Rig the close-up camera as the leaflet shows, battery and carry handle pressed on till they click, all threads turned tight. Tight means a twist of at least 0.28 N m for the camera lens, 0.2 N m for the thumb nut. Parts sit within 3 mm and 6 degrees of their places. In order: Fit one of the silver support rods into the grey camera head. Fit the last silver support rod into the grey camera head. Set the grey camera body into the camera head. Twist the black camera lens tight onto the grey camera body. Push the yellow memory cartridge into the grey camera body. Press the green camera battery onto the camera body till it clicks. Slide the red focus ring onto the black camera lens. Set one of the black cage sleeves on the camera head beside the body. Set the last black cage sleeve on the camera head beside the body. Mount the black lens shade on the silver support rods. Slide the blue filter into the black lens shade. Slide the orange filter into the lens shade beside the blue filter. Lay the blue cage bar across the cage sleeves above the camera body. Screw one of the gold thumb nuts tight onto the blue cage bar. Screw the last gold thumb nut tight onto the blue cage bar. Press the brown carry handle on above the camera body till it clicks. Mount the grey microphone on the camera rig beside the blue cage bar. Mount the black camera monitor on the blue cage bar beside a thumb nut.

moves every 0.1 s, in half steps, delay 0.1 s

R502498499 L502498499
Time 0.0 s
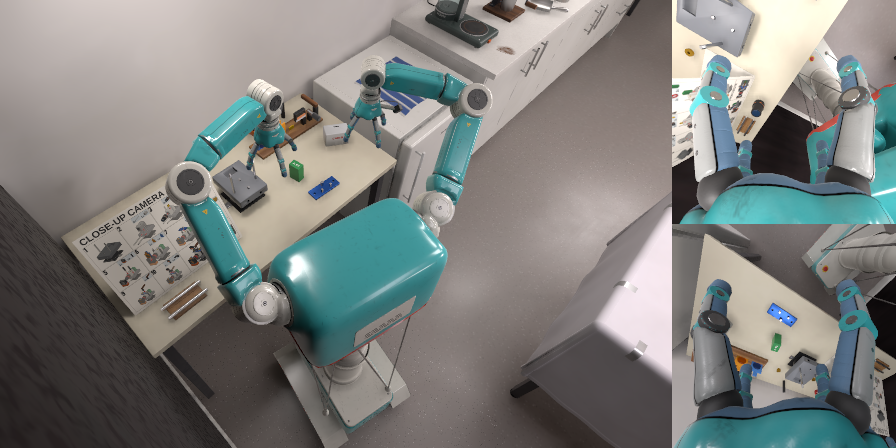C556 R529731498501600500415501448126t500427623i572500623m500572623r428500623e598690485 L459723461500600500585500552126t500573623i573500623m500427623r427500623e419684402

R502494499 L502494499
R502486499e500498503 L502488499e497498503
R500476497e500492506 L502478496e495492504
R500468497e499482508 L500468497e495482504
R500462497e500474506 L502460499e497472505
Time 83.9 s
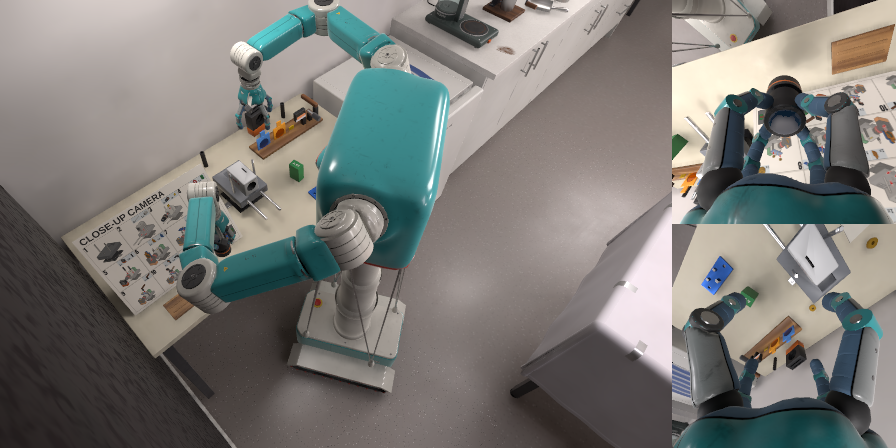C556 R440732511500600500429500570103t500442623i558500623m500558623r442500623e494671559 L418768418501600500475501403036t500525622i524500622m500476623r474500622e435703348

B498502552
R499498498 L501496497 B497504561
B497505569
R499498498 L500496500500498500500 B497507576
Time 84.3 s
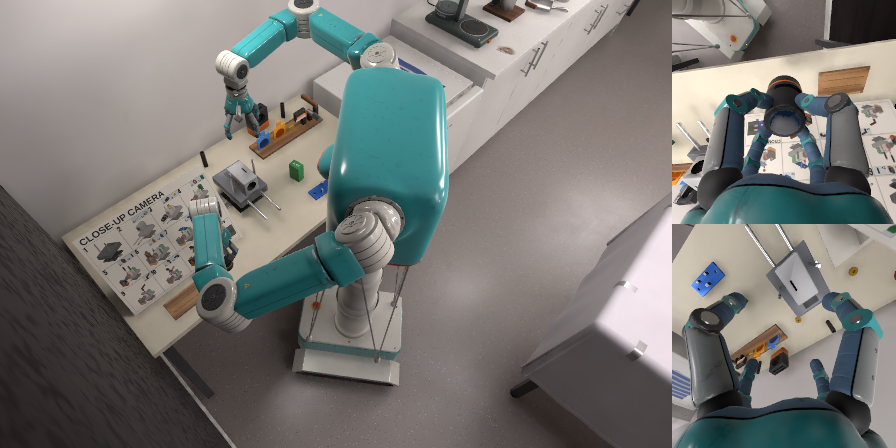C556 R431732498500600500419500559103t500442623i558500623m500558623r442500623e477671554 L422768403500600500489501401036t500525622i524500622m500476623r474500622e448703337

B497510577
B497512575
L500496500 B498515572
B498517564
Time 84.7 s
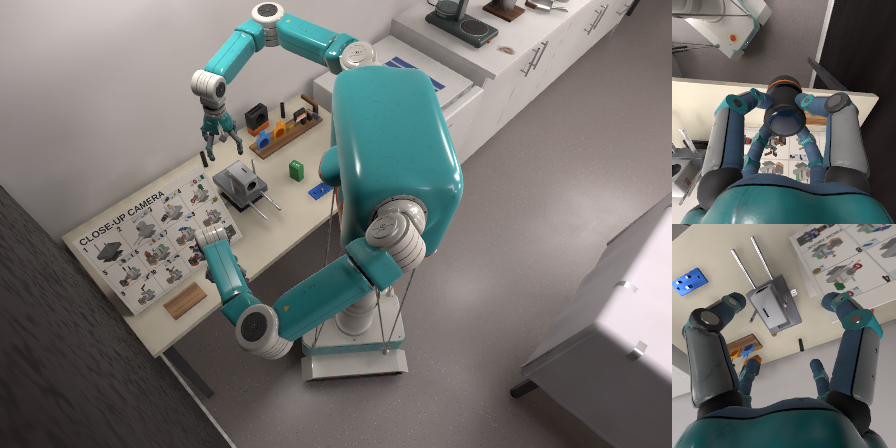C556 R418732477500600500409500541103t500442623i558500623m500558623r442500623e452671541 L431768383500600501512501401036t500525622i524500622m500476623r474500622e470703323

B498520551
B498522539
B498524526
R502498502 L500496502 B498525510
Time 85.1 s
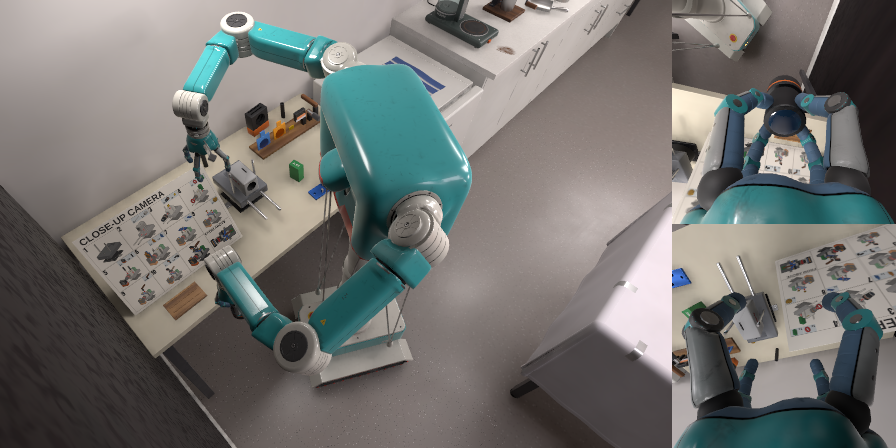C556 R411732459500600500403500525103t500442623i558500623m500558623r442500623e434671528 L439768368500600501528501404036t500525622i524500622m500476623r474500622e488703316

L502496502500502500500 B491526504
B477526501
R510494506 B461524515
B452521524
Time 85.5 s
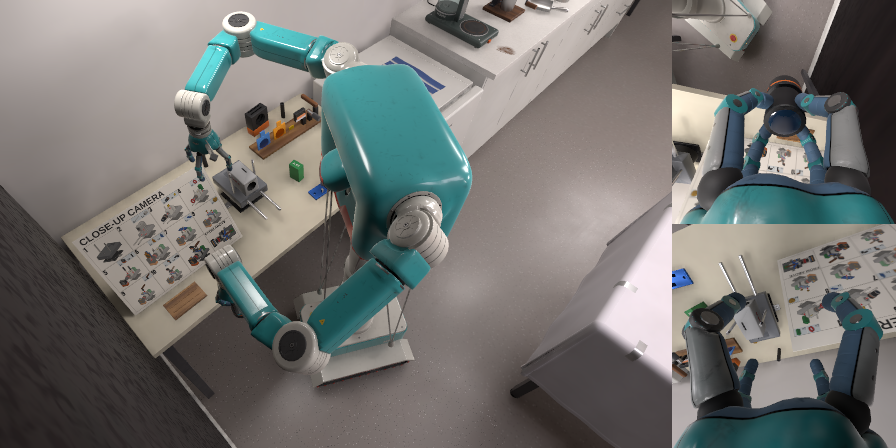C556 R417733463501600500404501527103t500442623i558500623m500558623r442500623e445671532 L442769372501600501524501403036t500525622i524500622m500476623r474500622e493703319

B452520525
B459520525
B471519525
B486519523
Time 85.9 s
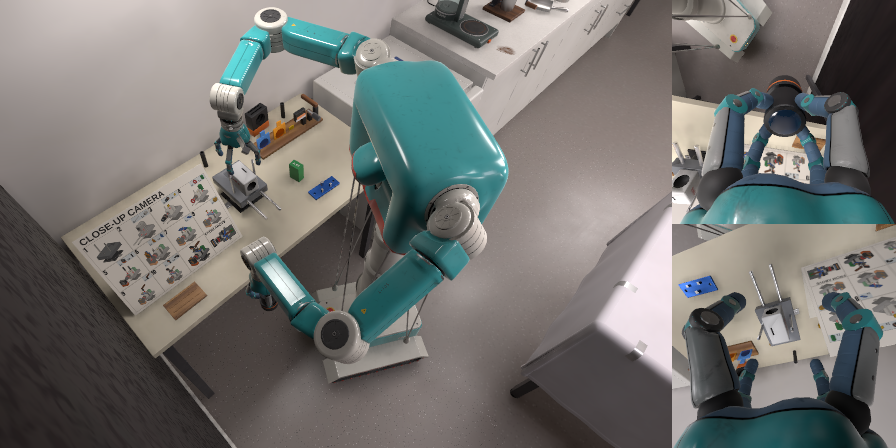C556 R434731467499600500404500527103t500442623i558500623m500558623r442500623e458671535 L459768376500600501525501403036t500525622i524500622m500476623r474500622e506703322

B494519517
L498500496 B496520495
R500498504 B496520473
L506492510 B496519461
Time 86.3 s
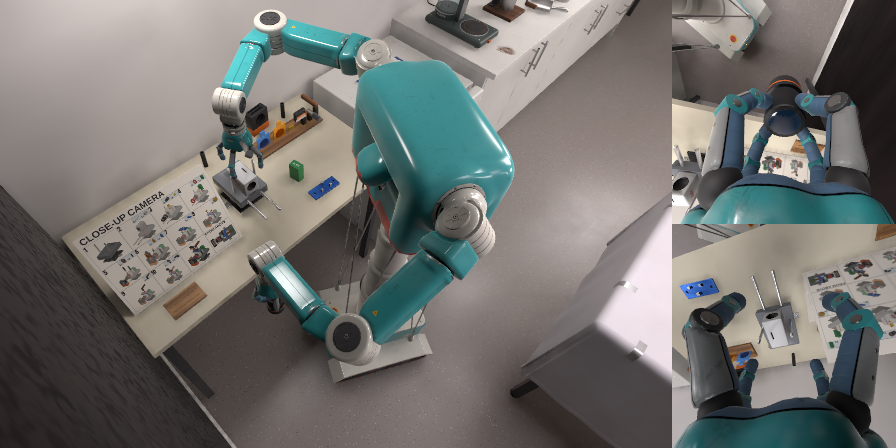C556 R435732466500600500404500527103t500442623i558500623m500558623r442500623e462671536 L461769375501600501525501403036t500525622i524500622m500476623r474500622e509704323

R508496506 L504492504 B495518451
B495516444
L498498500 B495514437
R498498502 B495513429
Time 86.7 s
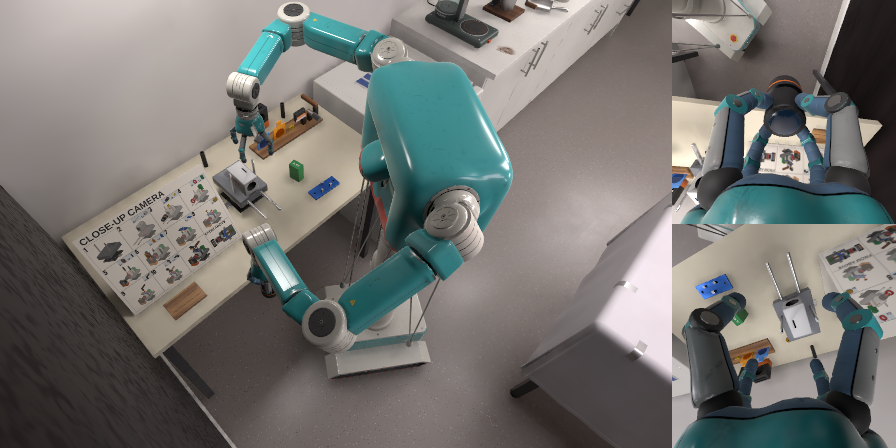C556 R443732481500600500408500539103t500442623i558500623m500558623r442500623e475671546 L457768387500600501513501401036t500525622i524500622m500476623r474500622e497703328

R503496504 B495510426
L502496500 B495507427
B496504423
L499496503 B496502420
